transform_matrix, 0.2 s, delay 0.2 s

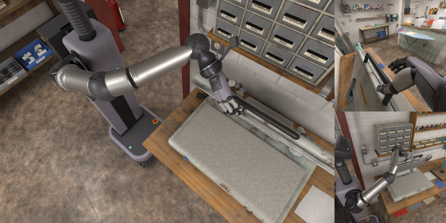R 656 114 511, 60 46 -65, 55 -83 -8, 54, tips 13 7 105, 17 73 105, 3 74 105, -10 73 102. Camera 738 -230 1049, -37 29 -88, 74 67 -9
matrix: 0.579 0.552 0.600 0.656 0.310 -0.829 0.465 0.114 0.754 -0.083 -0.652 0.511; gripper: 0.054; thumb: 0.013 0.007 0.105; index: 0.017 0.073 0.105; middle: 0.003 0.074 0.105; ring: -0.010 0.073 0.102

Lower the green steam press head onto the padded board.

matrix: 0.600 0.542 0.588 0.680 0.315 -0.836 0.449 0.127 0.736 -0.084 -0.672 0.482; gripper: 0.039; thumb: 0.013 0.014 0.105; index: 0.017 0.065 0.105; middle: 0.004 0.065 0.105; ring: -0.010 0.065 0.102
